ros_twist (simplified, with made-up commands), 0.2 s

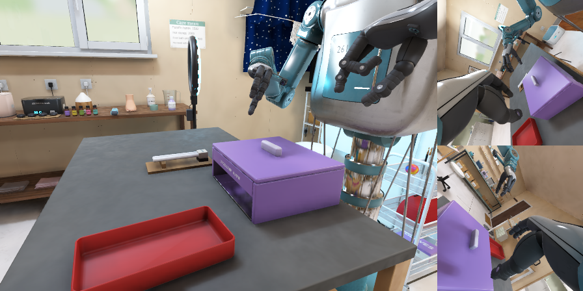R 439 -5 1020, 47 33 -82, 31 81 51, 85, tips 15 -3 124, 21 96 125, 4 97 125. L 418 263 1070, 41 -21 -89, -12 95 -28, 20, tips 15 -23 124, 16 -72 125, 6 -44 73. Base. Camera 752 540 1100, -35 -89 -30, -93 37 0

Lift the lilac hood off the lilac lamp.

right_twist: {linear: {x: -0.003, y: 0.098, z: -0.024}, angular: {x: -0.60, y: -0.13, z: 0.33}}
right_gripper: {position: 0.084}
right_thumb: {thumb_x: 0.000, thumb_y: 0.000, thumb_z: 0.000}
right_index: {index_x: 0.000, index_y: 0.000, index_z: 0.000}
right_middle: {middle_x: 0.000, middle_y: 0.000, middle_z: 0.000}
left_twist: {linear: {x: 0.019, y: 0.020, z: 0.005}, angular: {x: 0.60, y: -0.22, z: -0.22}}
left_gripper: {position: 0.022}
left_thumb: {thumb_x: -0.004, thumb_y: 0.049, thumb_z: 0.011}
left_index: {index_x: -0.009, index_y: -0.044, index_z: 0.008}
left_middle: {middle_x: 0.000, middle_y: 0.000, middle_z: 0.010}
cmd_vel: {linear: {x: 0.000, y: 0.000}, angular: {z: 0.00}}
